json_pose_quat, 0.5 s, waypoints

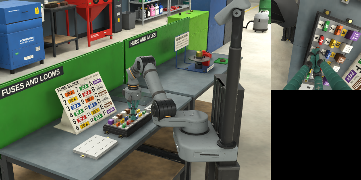R 352 -430 889, 1 -1 -100, 89 45 0, 2. Base. Camera 426 1730 1875, -4 -94 -35, -100 4 0
{"arm": {"position": [0.352, -0.430, 0.889], "rotation": [0.005, 0.524, 0.851, -0.001], "gripper": 0.002}, "base": [0.000, 0.000, 0.000]}

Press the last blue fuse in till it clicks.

{"arm": {"position": [0.388, -0.454, 0.896], "rotation": [-0.001, 0.524, 0.851, 0.000], "gripper": 0.000}}
